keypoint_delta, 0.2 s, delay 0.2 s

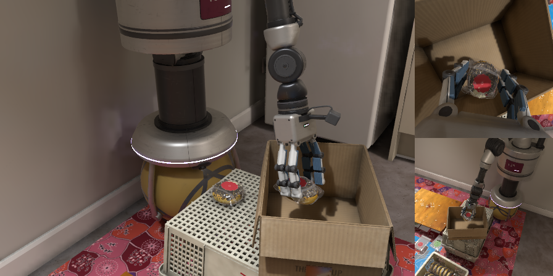R 187 493 735, 12 95 -27, -71 -10 -69, 76. Camera 964, -2 45 89, 100 4 0

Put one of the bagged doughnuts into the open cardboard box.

R497575503502497481505495492
